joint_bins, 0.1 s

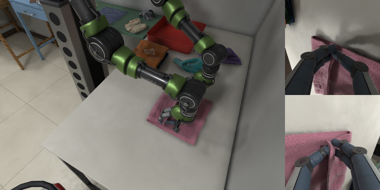R joints 6 22 64 5 -82 171, 521 -261 32, -59 2 -81, -81 -8 59, 0, tips 0 -8 146, 12 6 148, -12 5 148. L joints -25 44 27 0 -66 -158, 549 -34 32, -59 2 -81, 81 -6 -59, 0, tips 0 6 146, 12 0 147, -12 -6 148. Torso joints 709. Base. Camera 608 -660 659, -28 59 -76, 90 44 0

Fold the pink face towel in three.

128 128 128 128 128 128 0 128 128 128 128 128 128 128 128 128 128 128 128 128 128 128 1 128 128 128 128 128 128 128 128 128 128 128 128 128
